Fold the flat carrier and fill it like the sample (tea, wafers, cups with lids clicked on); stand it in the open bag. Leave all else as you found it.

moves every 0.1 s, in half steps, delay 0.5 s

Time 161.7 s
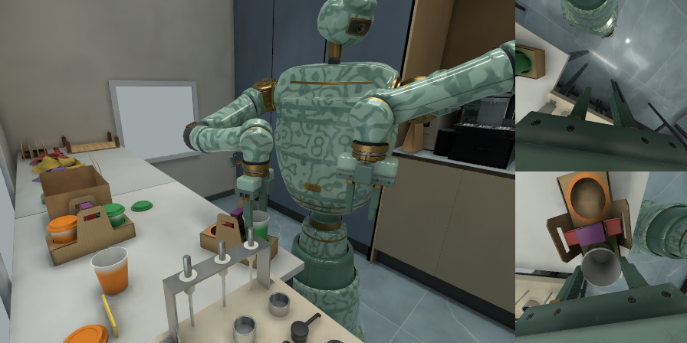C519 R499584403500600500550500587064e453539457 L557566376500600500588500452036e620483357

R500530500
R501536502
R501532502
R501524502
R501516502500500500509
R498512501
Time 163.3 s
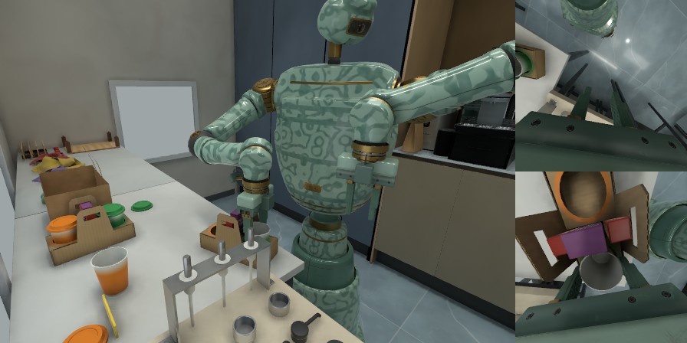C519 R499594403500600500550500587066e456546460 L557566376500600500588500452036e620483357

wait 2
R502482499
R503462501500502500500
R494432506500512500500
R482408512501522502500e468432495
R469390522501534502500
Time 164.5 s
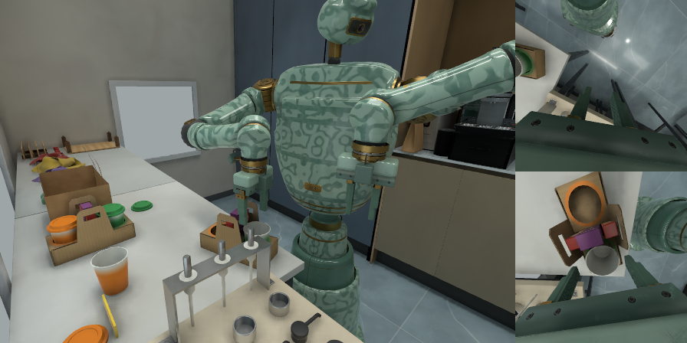C519 R497578405500600500559500581082e451536458 L557566376500600500588500452036e620483357

R406440566503594501500e469436602
R406456566503596501500e477452607
R404472567501596502500e484472607
R403484568501596502505
R403492568501596502500
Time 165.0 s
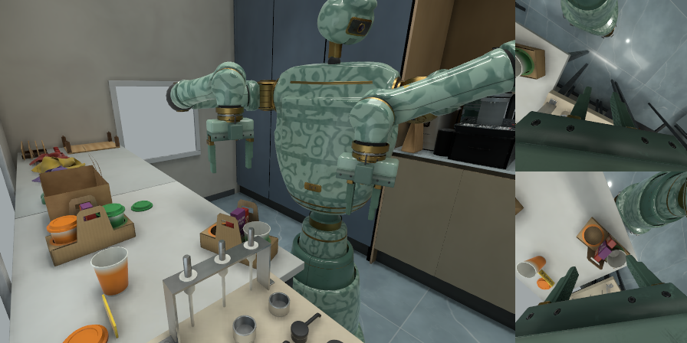C519 R481549416500600499594500535092e438509470 L557566376500600500588500452036e620483357

R403496565501596502500
R404500567501596502500
R404500567501598502504
R404506567501596502500
R404512567501596502500
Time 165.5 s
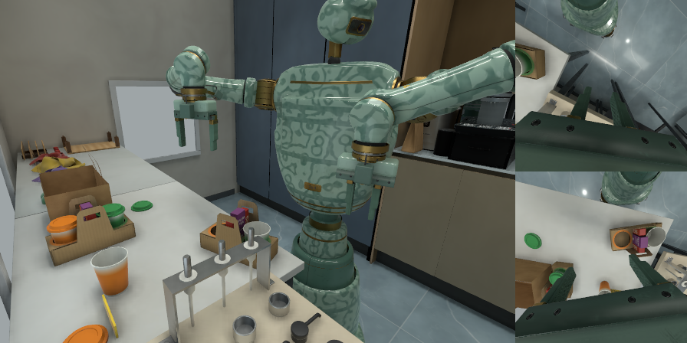C519 R455541433500600499587500450097e433498498 L557566376500600500588500452036e620483357

R406524566501594502500
R406538566501594502500
R409558566501592502500
R415574561501584502500
R431596549501570502500
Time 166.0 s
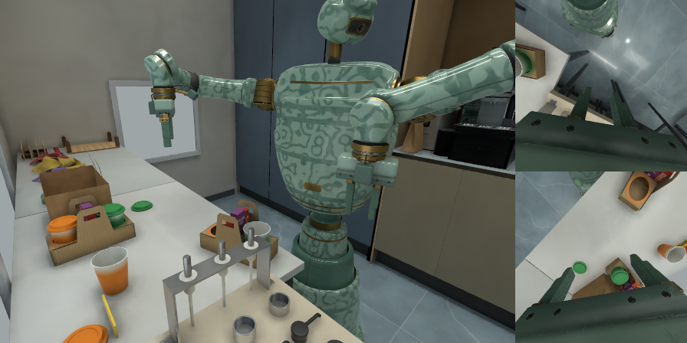C519 R430542451500600500515500401101e435499520 L557566377500600500588500452036e620483357

R446614539499556503500
R456624531500544504500
R463626528499536503500
R468620525499532503500
R471610523499528503500
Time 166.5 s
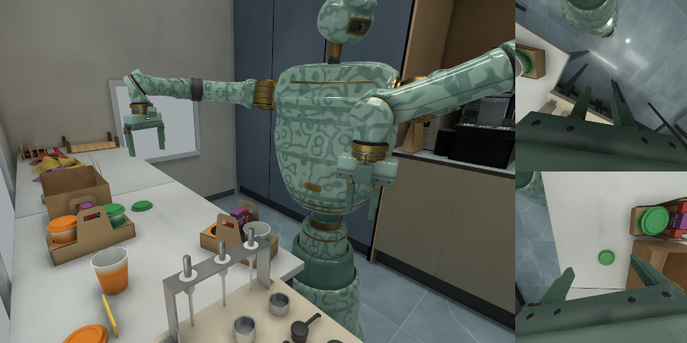C519 R406556467501600500437501423101e438504531 L557566377500600500588500452036e620483357

R480580513499520503500
R488550507501512502500
R495522503500506500500
hold
hold
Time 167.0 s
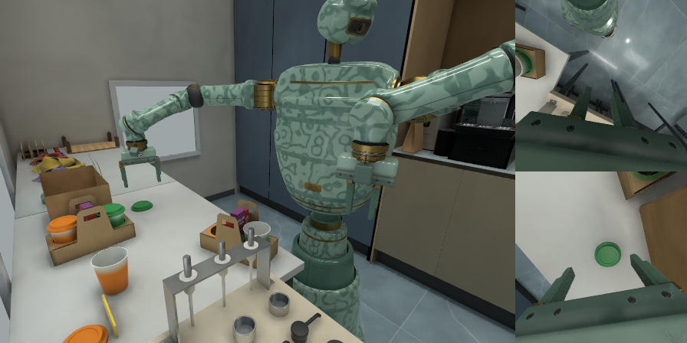C519 R395588475500600500412500453101e437510529 L557566377500600500588500452036e620483357

hold
hold
hold
R496514505
R489528509500498500497
R487540509e496508480
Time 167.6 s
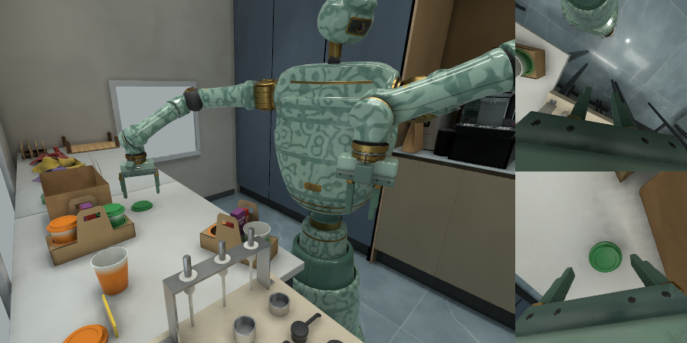C519 R392598476500600500408500460101e436514525 L557566377500600500588500452036e620483357

R489546506500500500496e495508475
R493542504
R498534501
R501518502
hold
hold
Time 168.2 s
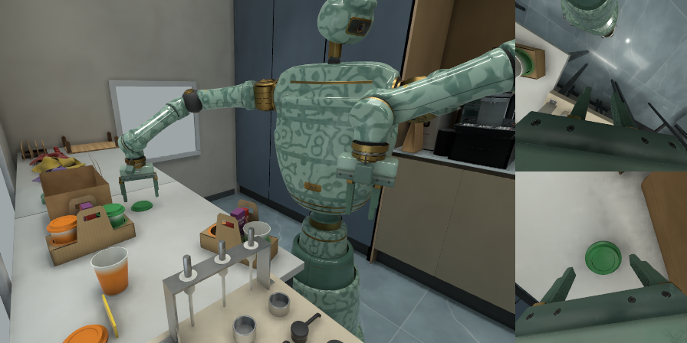C519 R390603478501600500409501460098e435515523 L557566377500600500588500452036e620483357

hold
R500500500
R500502500
R500506500
R500508500
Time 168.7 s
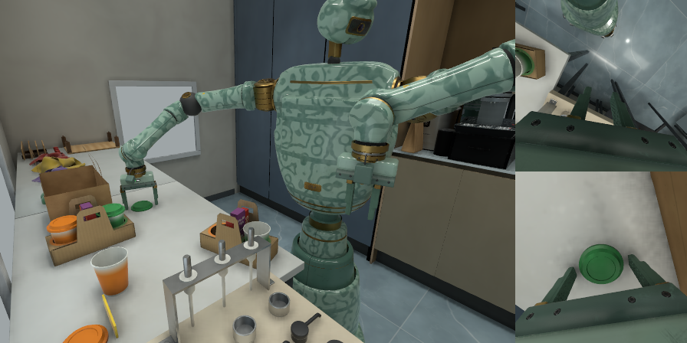C519 R389611478500600500408500460094e435518519 L557566376500600500588500452036e620483357

R500498500
hold
R500500500
R503500501
hold
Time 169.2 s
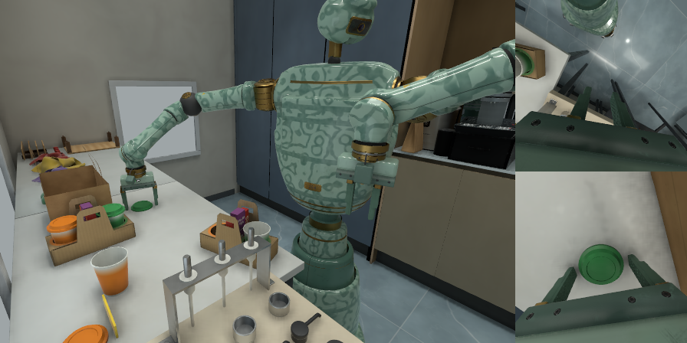C519 R389611478500600500408500460094e435518519 L557566377500600500588500452036e620483357

hold
R500498500500500500491
hold
hold
R501498502
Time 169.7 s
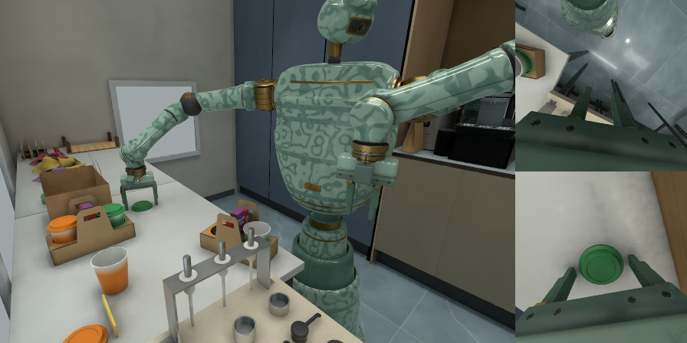C519 R389611478500600500408500460094e435518519 L557566377500600500588500452036e620483357

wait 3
R500500500500500500497
hold
R500498500500500500497
hold
R502498499500500500497
hold
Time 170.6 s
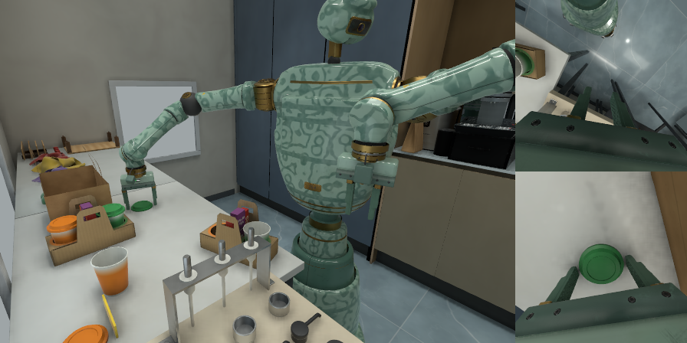C519 R389611478500600500408500460085e435518519 L557566376500600500588500452036e620483357

R501500502
hold
hold
hold
R500484500
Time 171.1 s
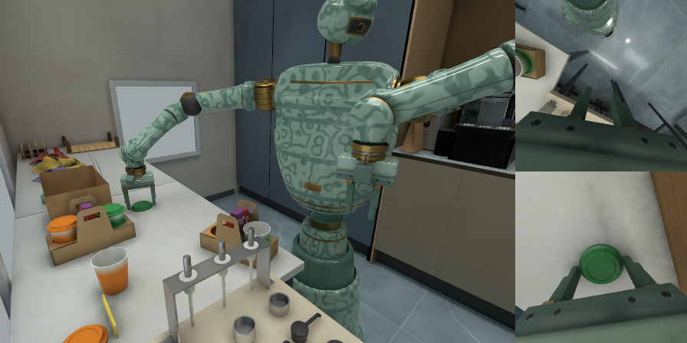C519 R389611478500600500408500460078e435518519 L557566376500600500588500452036e620483357

R500464500
R499438498500498500500
R503418496500496500500
R511406491500490500500
R521400484500482500500
R535392476500470500500
R546384468500458500500
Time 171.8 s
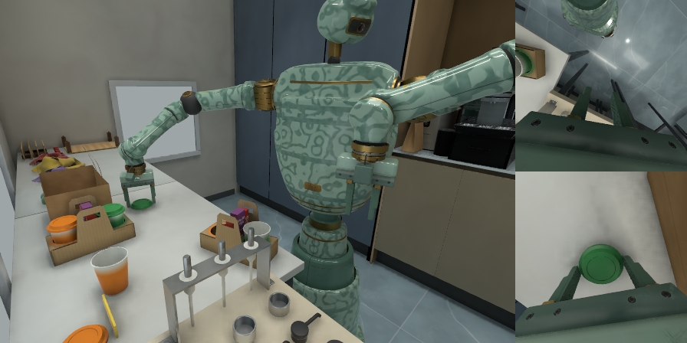C519 R389607478500600500408500460078e435516521 L557566376500600500588500452036e620483357

R557384462502450499500
R564392455501442497500
R578410447501430497500
R591428438501418497500
R602448432501410497500e485478465
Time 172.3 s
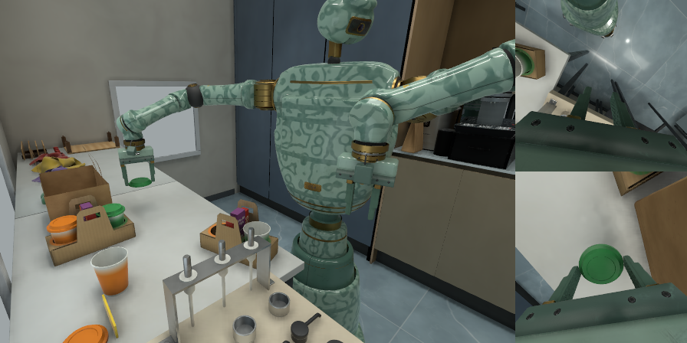C519 R394582475499600500415499447078e437509530 L557566377500600500588500452036e620483357

R607466429501406497500
R609478428501404497500
R609488428501404497500
R609494428501404497500
R611498427501404497500
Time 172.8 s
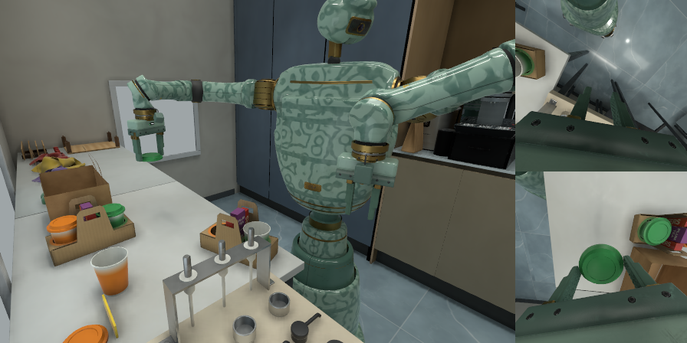C519 R413556462499600499459499409078e437505530 L557566377500600500588500452036e620483357

R611500427501404497500
R609502428501404497500
R609504428501404497500
R610508430501406497500
R612516429498404496500
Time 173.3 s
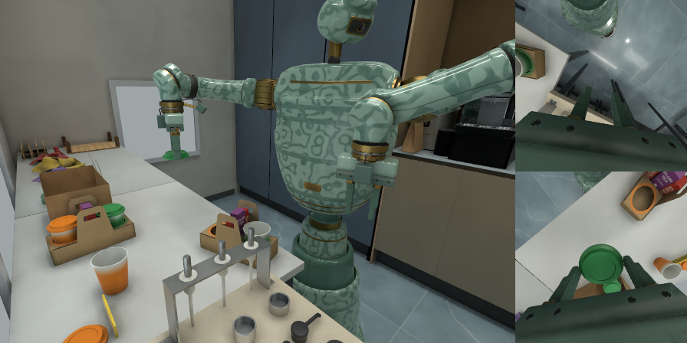C519 R441550444499600500544500410078e433501515 L557566377500600500588500452036e620483357

R609524428498404496500
R608538431499408498500
R606552432499410498500
R599570439499416498500e560582405
R588584444499424498500e563596424
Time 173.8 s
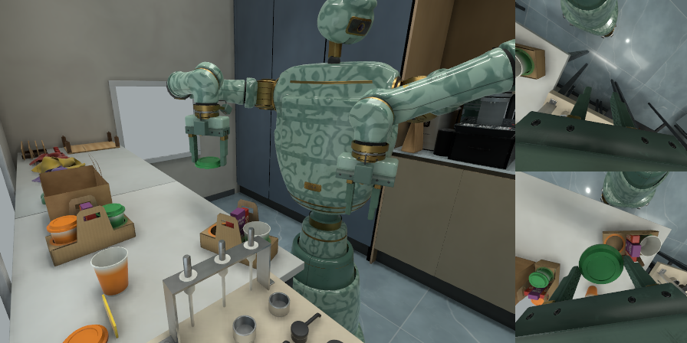C519 R469551425499600501597501477078e434501486 L557566376500600500588500452036e620483357

R575592454499436498500e563598445
R562588463499448498500
R543568474499462498500
R526544485497476499500
R514522492
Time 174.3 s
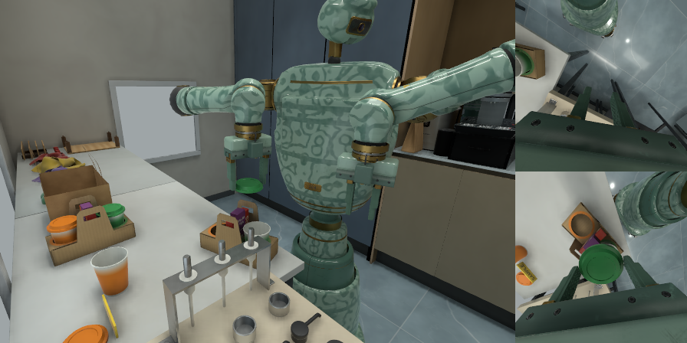C519 R497563406499600500582500557078e446514457 L557566376500600500588500452036e620483357

hold
R503500501500500500500
R501500502
hold
hold
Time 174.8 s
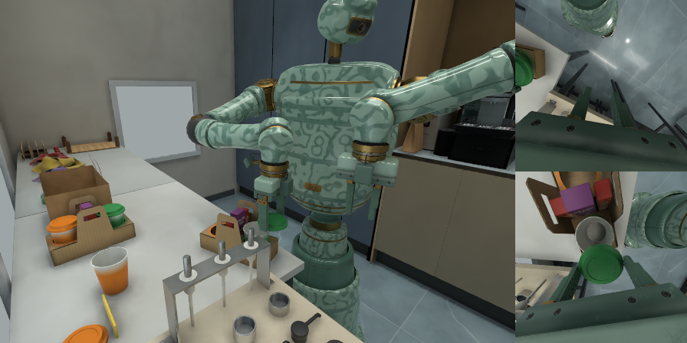C519 R510582397500600500551500586078e459532447 L557566376500600500588500452036e620483357

R489500506
R478502514
R464504522
R453506526499502498500
R458506523
R471504518
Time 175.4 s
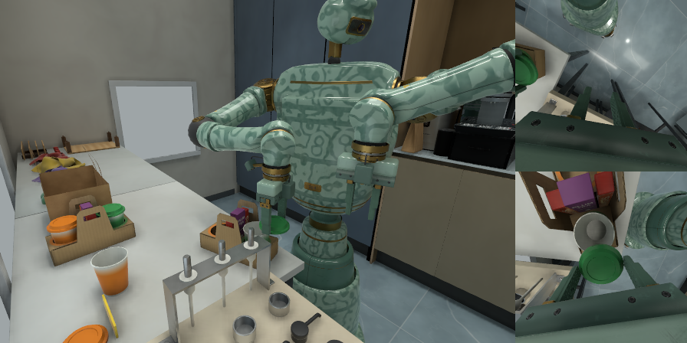C519 R511583397500600500550500587078e460533447 L557566376500600500588500452036e620483357

R487502509
hold
R500504500e505510502
R501510502
R501514502
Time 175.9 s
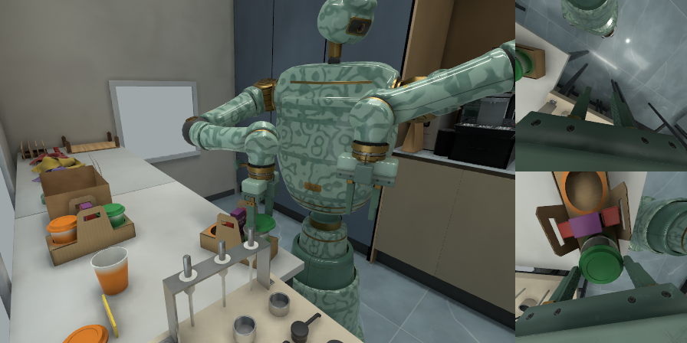C519 R502584402501600499551500586078e453534455 L557566377500600500588500452036e620483357

R500512500
R500506500
hold
hold
R500500500
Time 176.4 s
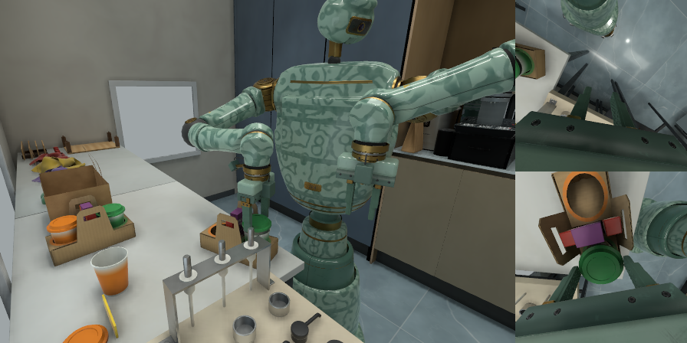C519 R500586403500600500550500586078e452536457 L557566376500600500588500452036e620483357

R500504500
R501506502
R501508502
R501508502
R501508502
